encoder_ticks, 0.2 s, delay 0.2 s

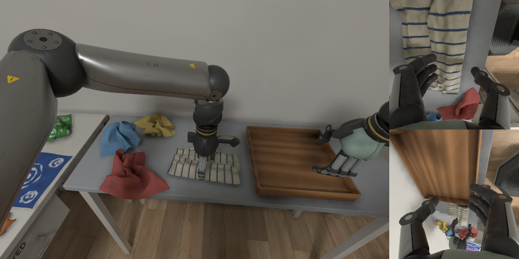R joints 137 68 -123 123 -71 9 -33, 509 -311 163, 35 16 -92, -94 6 -34, 60, tips 0 -40 145, 23 38 147, 0 38 146, -23 38 147. L joints 109 8 -112 88 -72 20 163, 536 10 53, -1 1 -100, -99 11 1, 68, tips 0 44 145, 23 -42 147, 0 -42 147, -23 -42 147. Torso joints 616. Base. Camera 139 5 551, 75 7 -65, 9 -100 0
3611,2826,649,3450,1243,2154,1670,60,0,-40,145,23,38,147,0,38,146,-23,38,147,3292,2136,774,3049,1227,2275,3907,68,0,44,145,23,-42,147,0,-42,147,-23,-42,147,616,0,0,2048

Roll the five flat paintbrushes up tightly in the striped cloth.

3612,2826,649,3451,1242,2154,1671,60,0,-41,145,23,37,147,0,38,146,-23,38,147,3263,2130,761,3029,1240,2261,3896,68,0,44,145,23,-41,147,0,-43,147,-23,-41,147,616,0,0,2048
